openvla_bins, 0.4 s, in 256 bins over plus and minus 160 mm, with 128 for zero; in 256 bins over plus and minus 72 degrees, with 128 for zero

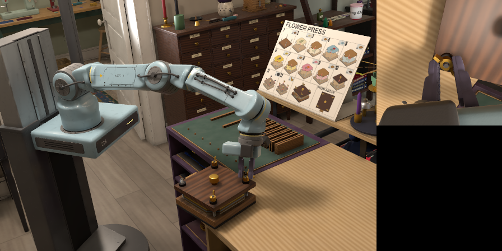R 174 141 1281, -3 99 16, -91 -9 40, 17. Base. Camera 788, -10 -90 -42

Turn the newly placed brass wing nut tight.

128 128 128 128 128 128 3 128 128 128
